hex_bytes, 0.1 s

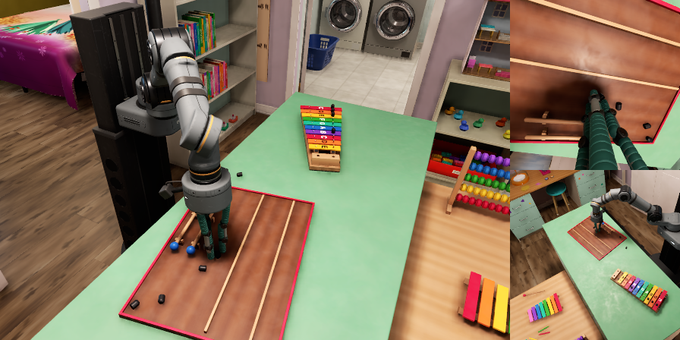R -83 642 585, 5 100 -7, 61 -8 -79, 21. Base. Camera 665, 1 58 81, 100 -2 0

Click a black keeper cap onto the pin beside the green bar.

800800800800800800D5B800800800
